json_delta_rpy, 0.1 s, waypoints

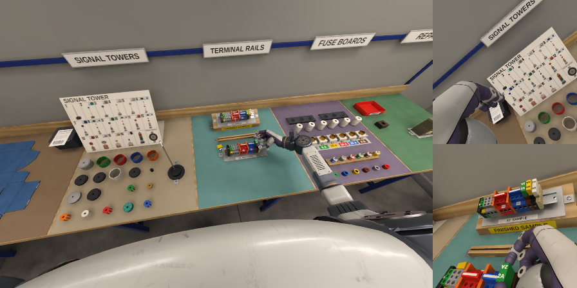R 540 -280 81, -1 87 -50, 100 2 1, 14, tips 18 27 107, 17 65 108, 6 45 63, -10 43 56, -22 41 51. L 377 506 522, 0 0 -100, -100 0 0, 96, tips 15 12 123, 21 -106 124, 4 -106 125, -13 -107 122, -28 -104 102. Base. Head -9 54. Camera 121 -10 702, 58 -9 -81, -15 -99 0

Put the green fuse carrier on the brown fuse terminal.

{"right": {"position": {"x": -0.6, "y": 0.3, "z": -2.7}, "rotation": {"roll": 0.0, "pitch": 0.9, "yaw": 0.2}, "grip": 0.00, "thumb": {"thumb_x": 0.5, "thumb_y": 21.5, "thumb_z": -10.5}, "index": {"index_x": 4.2, "index_y": -21.5, "index_z": -12.5}, "middle": {"middle_x": 0.0, "middle_y": 0.0, "middle_z": -0.1}, "ring": {"ring_x": -0.1, "ring_y": 0.1, "ring_z": -0.4}, "little": {"little_x": 0.6, "little_y": 0.3, "little_z": 0.4}}, "left": {"position": {"x": 0.6, "y": -0.4, "z": 0.1}}, "base": {"forward": 0.0, "left": 0.2, "turn_left": 0.1}, "head": {"pan": 0.1, "tilt": 0.0}}
